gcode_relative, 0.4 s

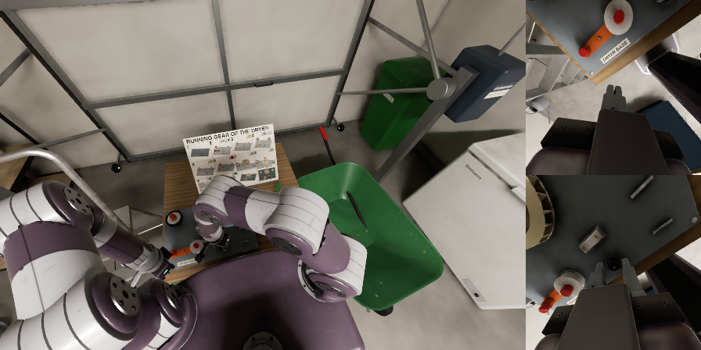R 289 94 46, 0 0 -100, -51 -86 0, 32. L 226 272 134, 0 1 -100, -74 -67 -1, 2. Base. Camera 12 -16 895, 56 -15 -82, -25 -97 0

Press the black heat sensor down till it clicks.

T1 G91 G1 X-0.2 Y0.0 Z5.9
T2 G91 G1 X0.0 Y0.0 Z0.0 A0.0 B0.0 C0.0 S5.9
